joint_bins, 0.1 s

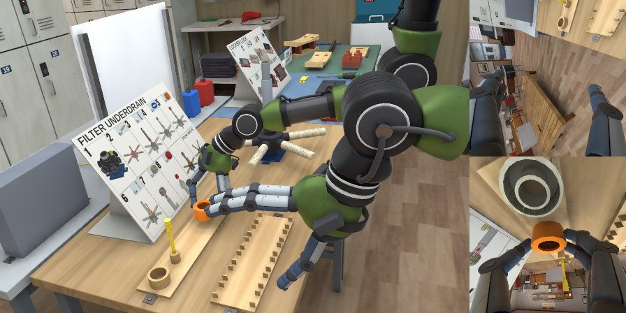R joints -2 -1 81 11 -30 -150, 557 -130 53, 22 48 -85, -92 39 -2, 45, tips 0 -30 145, 12 32 146, -12 31 147. L joints 1 -40 141 0 -84 -1, 356 224 246, 83 1 -56, -56 0 -83, 126, tips 0 75 145, 12 -74 147, -12 -74 147. Torso joints 754. Base. Camera 257 630 590, 24 -86 -45, -97 -22 -10

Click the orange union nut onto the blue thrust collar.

133 122 145 128 119 128 61 128 128 128 128 128 128 128 128 128 128 128 128 128 128 128 255 128 128 128 128 128 128 128 128 128 128 128 128 128
